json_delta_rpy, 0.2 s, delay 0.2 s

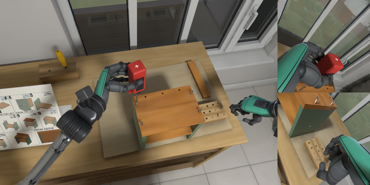R 570 -198 188, -1 0 -100, 60 80 0, 10, tips 17 29 106, 18 65 108, 7 43 74, -10 41 66, -21 39 59. L 566 213 422, 45 -86 -25, -88 -47 0, 37, tips 18 -20 125, 22 -71 126, 5 -71 125, -12 -71 122, -27 -66 109. Base. Camera 245 174 880, 50 4 -87, 10 -100 1

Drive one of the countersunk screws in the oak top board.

{"left": {"position": {"x": 0.0, "y": 0.1, "z": -0.7}, "grip": 0.23, "thumb": {"thumb_x": -1.7, "thumb_y": 0.0, "thumb_z": -0.6}, "little": {"little_x": -0.9, "little_y": -0.2, "little_z": 0.0}}}
